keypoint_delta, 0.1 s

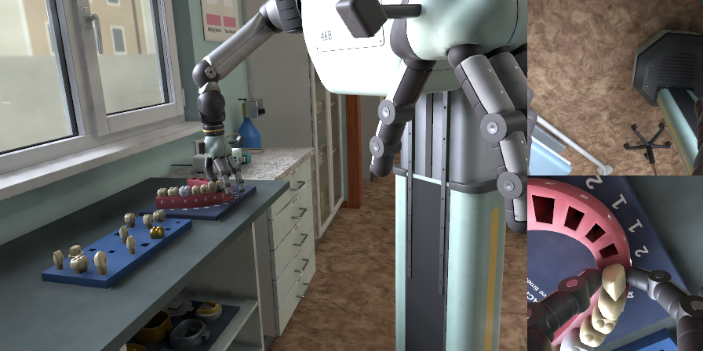R -154 334 1259, -1 100 0, 65 0 -76, 17, tips 0 -19 144, 23 77 145, 0 15 146, -23 78 145. L 131 91 324, 0 100 0, -43 0 90, 126, tips 0 76 145, 23 -74 147, 0 -74 147, -23 -74 147. Base. Camera 403, -2 24 97, 100 7 0

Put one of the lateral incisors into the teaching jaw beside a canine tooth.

R500497500495500506505500495t500495500i500503499m500505500r500503499 L500500500 B500500500
